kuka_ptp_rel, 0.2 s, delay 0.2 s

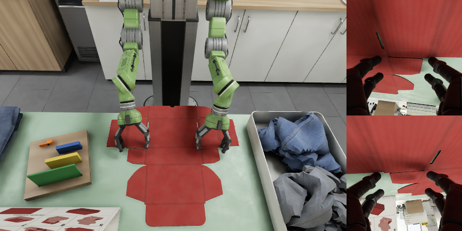R joints -1 -15 46 65 27 -67 -76, 627 -160 830, 65 13 -75, -9 99 9, 84, tips 19 -50 146, 18 49 147, -18 49 147, -18 -49 147. L joints -2 4 26 74 34 -93 -63, 625 153 828, 45 -12 -89, 7 99 -10, 86, tips 18 52 147, 18 -50 147, -18 -50 147, -18 50 147. Torso joints 717. Base. Camera 1076 -24 1590, -62 2 -78, 1 100 3

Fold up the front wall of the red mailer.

R: PTP_REL {A1 -0.03, A2 -1.31, A3 0.61, A4 1.28, A5 0.04, A6 -0.29, A7 0.17}
R: GRIP(84.9)
R: SET_thumb({thumb_x -1.2, thumb_y 0.2, thumb_z 0.9})
L: PTP_REL {A1 -0.01, A2 -1.26, A3 0.68, A4 1.41, A5 0.24, A6 -0.63, A7 0.32}
L: GRIP(78.7)
SET_base({forward -16.7, left 0.0, turn_left -0.01})
